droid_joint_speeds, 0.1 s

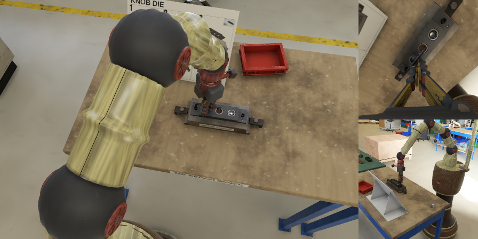R joints 20 35 19 89 1 37 -146, 611 -205 85, 0 1 -100, -81 -58 0, 0. Torso joints 311. Base. Camera 89 -196 968, 47 8 -88, 13 -99 -2

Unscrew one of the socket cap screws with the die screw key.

[-0.19, 0.29, -0.13, -0.40, -0.01, 0.24, 0.82, 1.00, 0.000, 0.000, 0.000, 0.00]
